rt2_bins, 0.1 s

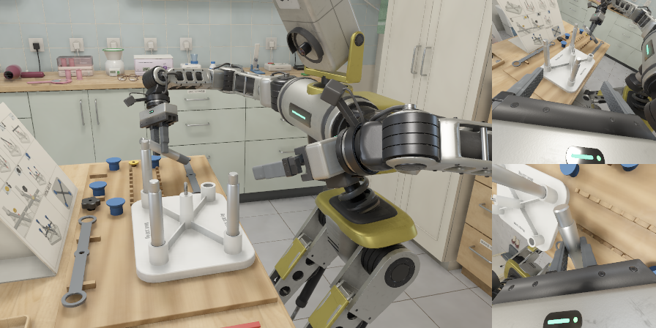R 402 -271 126, 4 50 -87, 60 -71 -38, 23. L 257 286 276, 37 -83 -41, -91 -41 0, 110. Base. Camera 507 854 507, -28 -89 -35, -96 29 2

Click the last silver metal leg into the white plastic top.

0 124 135 131 137 120 138 255 128 128 128 128 128 128 0 128 128 128
